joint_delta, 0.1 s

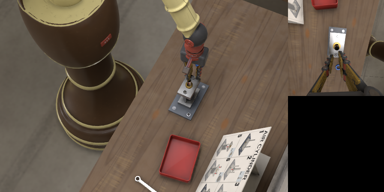R joints -9 30 30 93 0 28 -101, 584 92 141, 0 0 -100, -94 -35 0, 19. Torso joints 412. Camera 1104 -602 1767, -34 28 -90, 75 66 -8

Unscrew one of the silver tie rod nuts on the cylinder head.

R501502501494502502804500
